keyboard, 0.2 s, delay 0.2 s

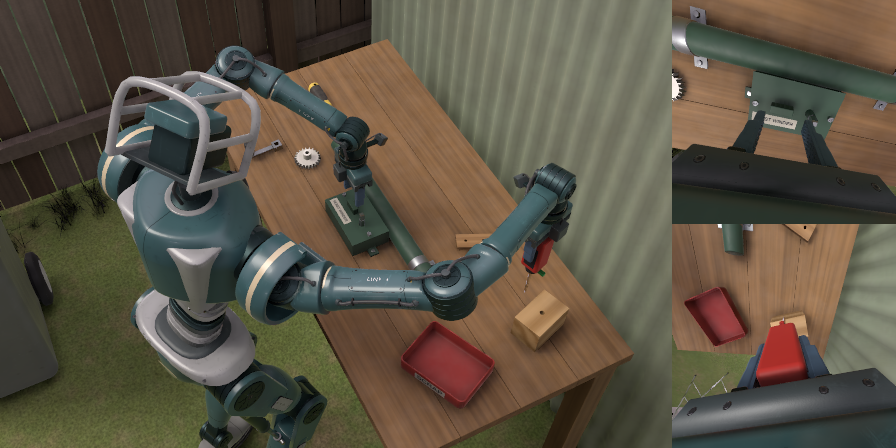R 375 1409 1000, 0 100 0, 73 0 68, 42. L -1 1566 1286, 0 100 1, 43 1 -90, 52. Base. Camera 1678, -2 80 61, 100 3 0

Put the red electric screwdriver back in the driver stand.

R> d8 f11 s6 x10
